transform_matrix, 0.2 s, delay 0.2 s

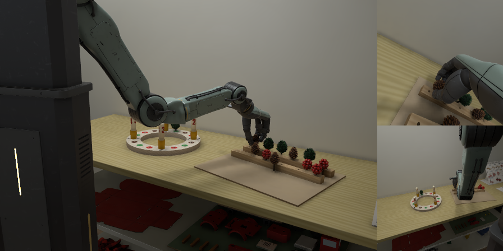R 633 -437 63, 13 -8 -99, 83 -54 16, 27, tips 20 33 149, 31 79 150, 8 78 150, -13 49 72. Base. Camera -813 -559 506, 93 26 -26, 27 -96 1
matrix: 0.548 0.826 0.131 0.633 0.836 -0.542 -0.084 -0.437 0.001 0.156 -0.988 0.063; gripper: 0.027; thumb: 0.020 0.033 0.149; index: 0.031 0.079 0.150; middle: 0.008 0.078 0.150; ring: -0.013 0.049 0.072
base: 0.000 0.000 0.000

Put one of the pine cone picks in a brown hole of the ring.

matrix: 0.548 0.826 0.132 0.642 0.837 -0.541 -0.085 -0.416 0.001 0.157 -0.988 0.123; gripper: 0.012; thumb: 0.020 0.042 0.147; index: 0.030 0.076 0.149; middle: 0.008 0.073 0.148; ring: -0.013 0.051 0.068
